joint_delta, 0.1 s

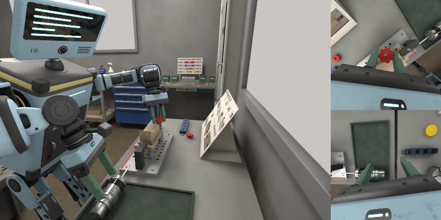R joints 120 71 -89 121 -98 79 40, 479 -329 191, 38 6 -92, 18 -98 1, 78. L joints 119 36 -88 105 -89 76 20, 513 90 199, 22 -26 -94, -77 -63 0, 38. Torso joints 451. Base. Camera 714 -667 508, -21 93 -32, 98 21 -2

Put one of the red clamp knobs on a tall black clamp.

R499500499500499499500500 L502455495534497489528490 B500500500
